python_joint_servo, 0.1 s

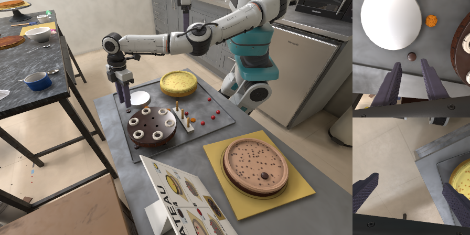R joints 95 16 -79 105 -82 100 -90, 372 -15 218, 0 0 -100, 0 100 0, 128. L joints 74 31 -59 36 -122 87 -129, 636 424 62, 7 9 -99, -77 64 0, 38. Torso joints 354. Base. Camera 332 985 545, 9 -70 -71, -100 -8 -5
right.servo_j([1.660, 0.286, -1.383, 1.831, -1.431, 1.753, -1.575])
right.gripper.move(0.128)
left.servo_j([1.284, 0.541, -1.022, 0.623, -2.123, 1.520, -2.259])
left.gripper.move(0.038)
torso.move(0.354)
base.move(0.000, 0.000, 0.000)

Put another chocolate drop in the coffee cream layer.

left.servo_j([1.258, 0.535, -1.026, 0.606, -2.121, 1.483, -2.265])
